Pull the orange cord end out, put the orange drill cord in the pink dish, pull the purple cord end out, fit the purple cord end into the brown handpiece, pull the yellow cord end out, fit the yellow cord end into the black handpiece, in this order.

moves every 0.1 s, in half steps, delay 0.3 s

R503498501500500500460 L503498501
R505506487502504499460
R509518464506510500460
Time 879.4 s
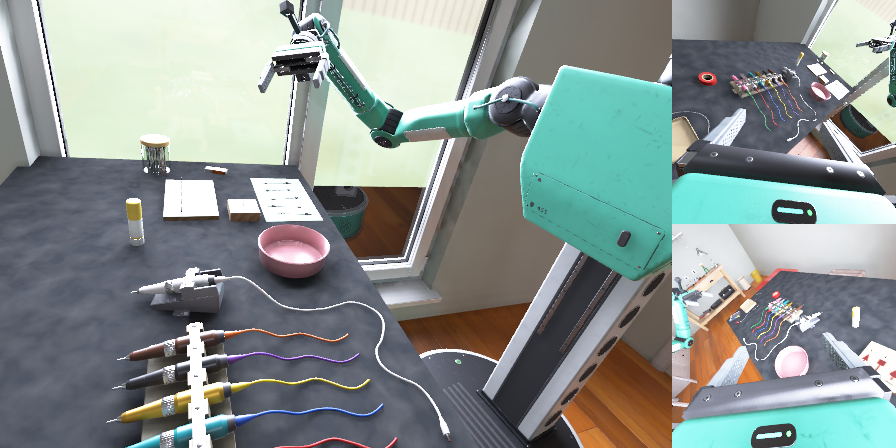C529 R479535450489543410407528525110e552566533 L566544284426544551545476586110e674583270

R513530438510516498460
R517540417513520499460
R520546407514524498478
R520548407516526497500e473480487
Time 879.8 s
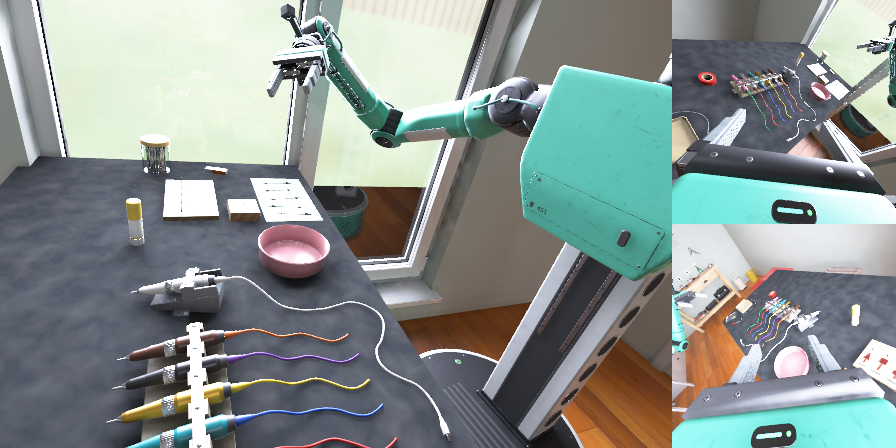C529 R480539443484546413410528532048e552565534 L566544284426544551545476586110e674583270

R520546407516526497500e462494471
R520546407514524496500e453512450
R520548407514524496500e447528431 L502500499
R520548407514524498500e443542411
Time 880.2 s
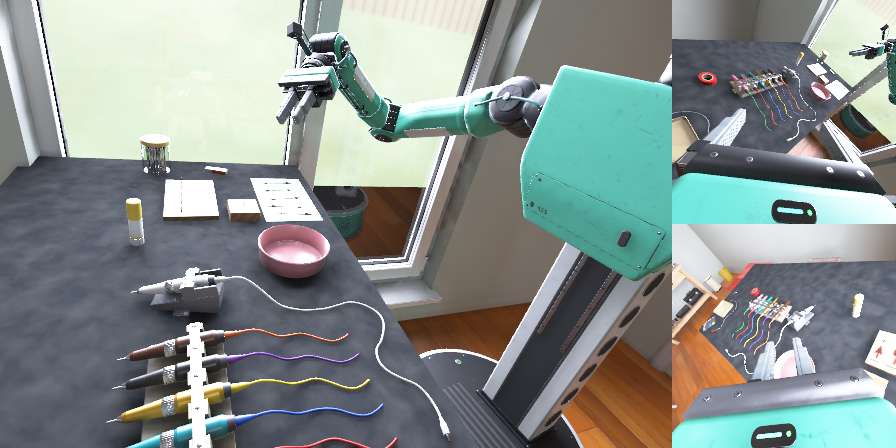C529 R483549423470557423417525550026e547562532 L566544284426544551545476586110e674583270

R520546407514526498500
R520544407514526498500
R520544407516524497500
R520544409516524497500
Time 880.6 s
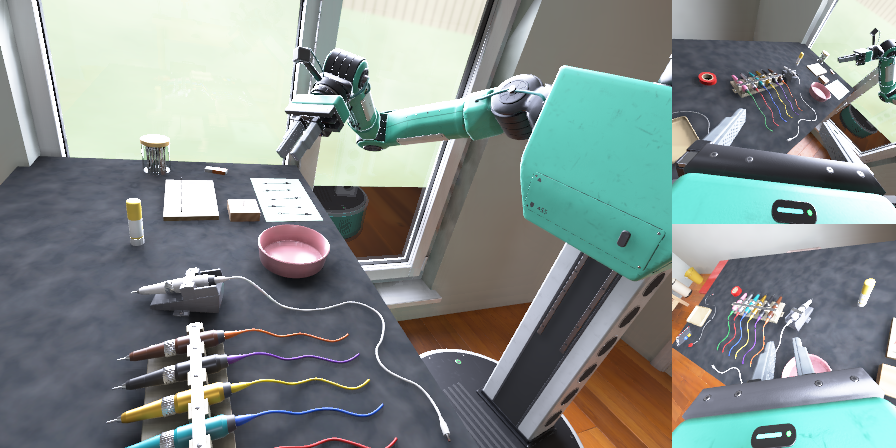C529 R486558406461564434426521564026e539567520 L566544284426544551545476586110e674583270

R518544410514524498500
R521544411514524498500
R521546411516526497500
R520548409516526497500e481502378
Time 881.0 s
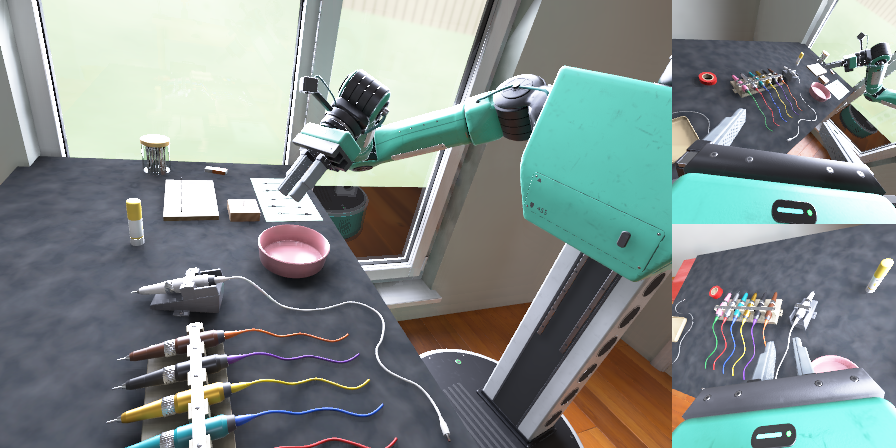C529 R490569384451572451441514580026e528577490 L566544283426544551545476586110e674583270

R515552411514522496500e473472401
R504558418512520497500e468452420
R489566433510516498500e471446436
R476572447508512499500e484464451
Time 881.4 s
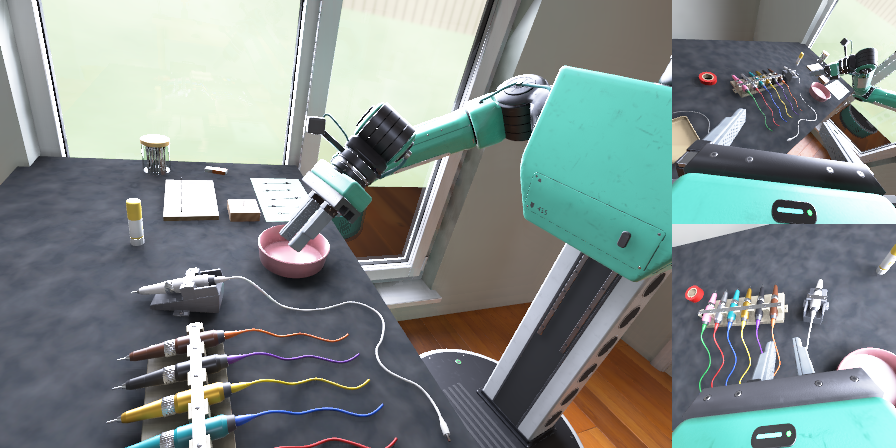C529 R494580365445578469457505590026e523577465 L566544283426544551545476586110e674583270

R468564466504508498500e498490468
R473550481
R480530493
R490514498
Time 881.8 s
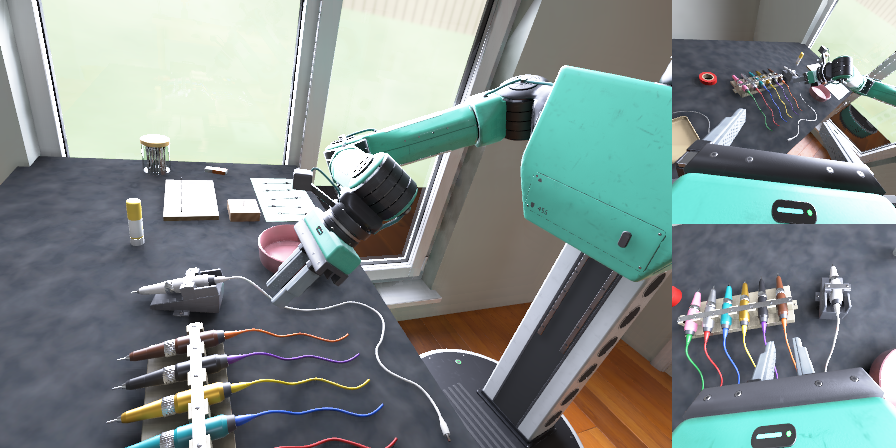C529 R489594352443580480466499594026e519570454 L566544283426544551545476586110e674583270

R496504500
hold
hold
hold
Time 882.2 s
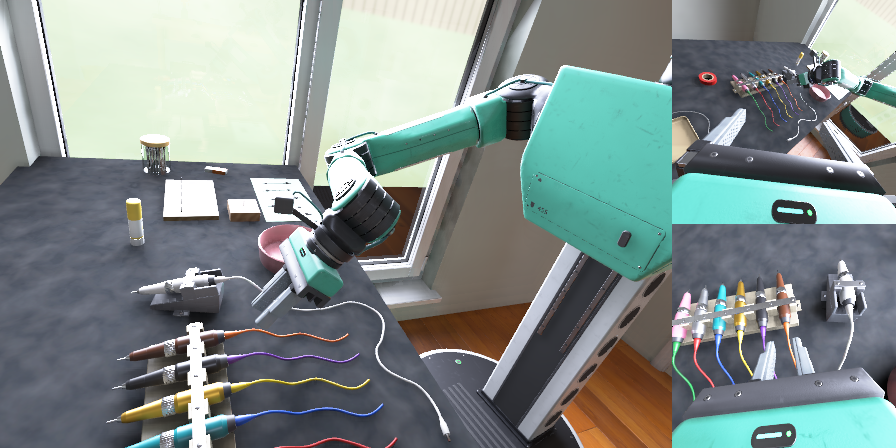C529 R486599351443580480466500594026e520571453 L567544283426544551545476586110e674583270

hold
R502498504
R502496506
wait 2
R499502503
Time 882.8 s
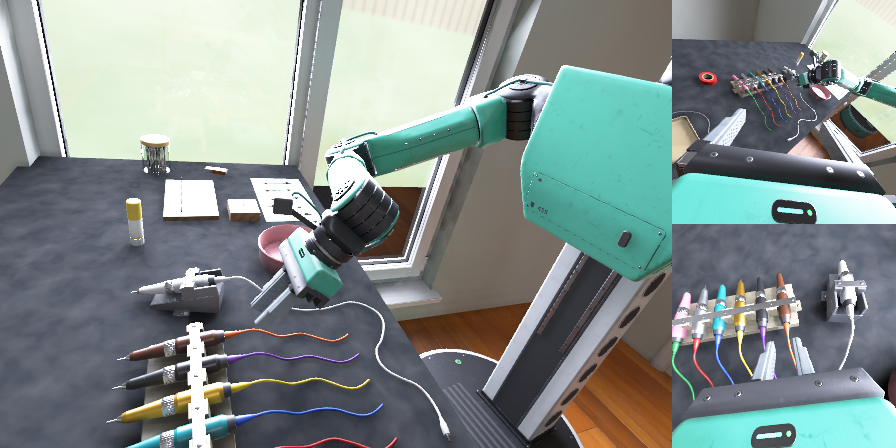C529 R486599351443580479466500594026e520571454 L567544283426544551545476586110e674583270

R487514501
R476530499
R468540496501500502500
R468542496
R472530496
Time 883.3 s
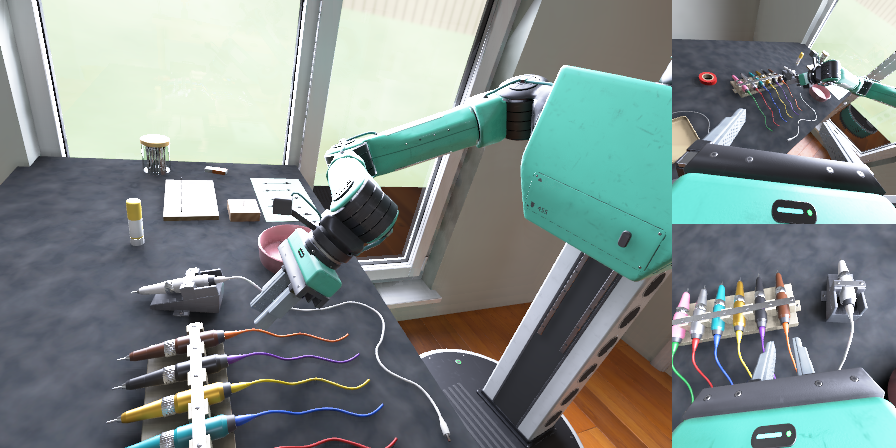C529 R485601351443580480466500594026e520572454 L567544283426544551545476586110e674583270

R480518498
R489506500
R499500503500500500500
R502498504
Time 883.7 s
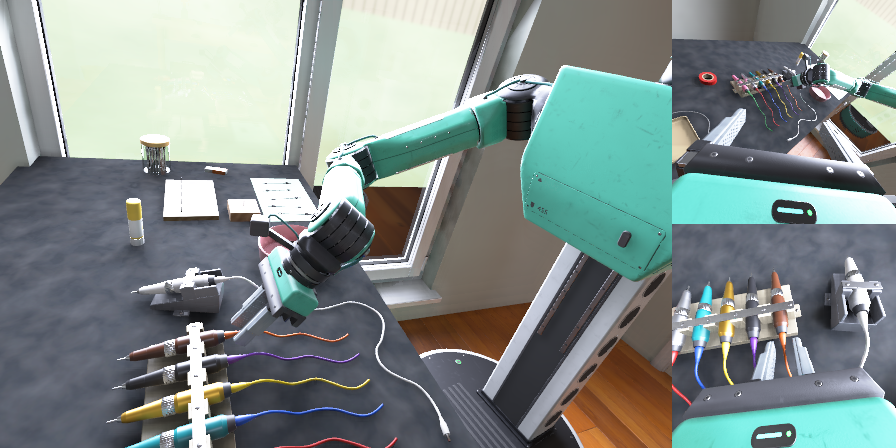C529 R478608350443580480466499594026e521573453 L566544283426544551545476586110e674583270

R501498502500500500474
hold
hold
hold
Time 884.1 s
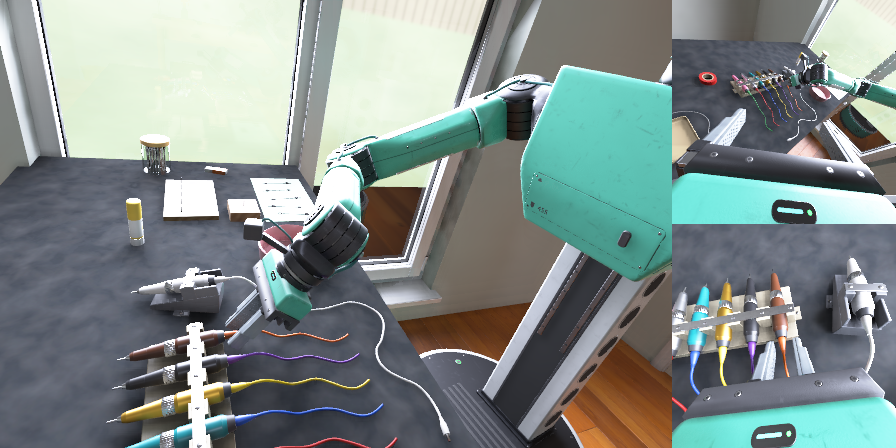C529 R478609350443580480466499594026e521573453 L567544283426544551545476586110e674583270

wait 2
R510496509
R523494512
R533486517
R536472518
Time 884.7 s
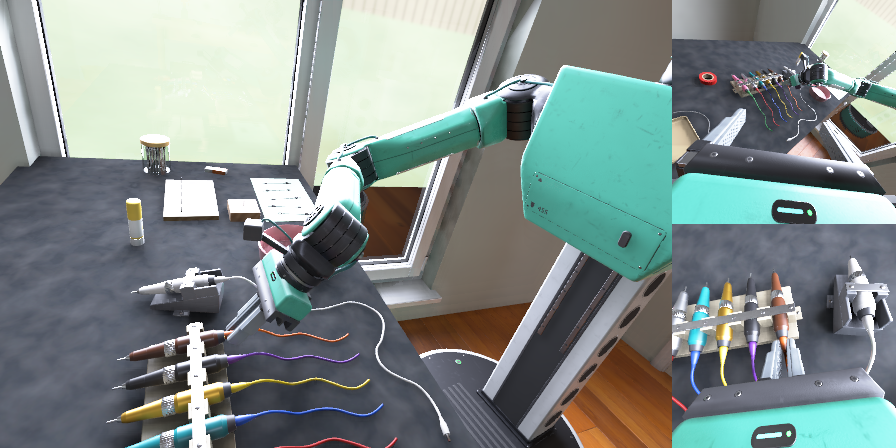C529 R478609350443579480466499594009e521573453 L566544283426544551545476586110e674583270

R524442510
R513416505
R509398505
R509392507e477450488
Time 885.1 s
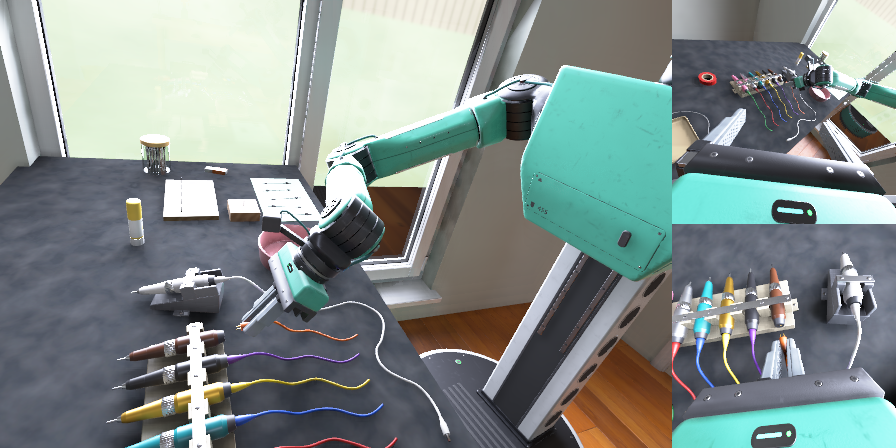C529 R484603353443579480466499594009e521572455 L567544284426544551545476586110e674583270

R507392512e469428498
R504396520e470426506
R496408543501498497500
R491426567502498495500
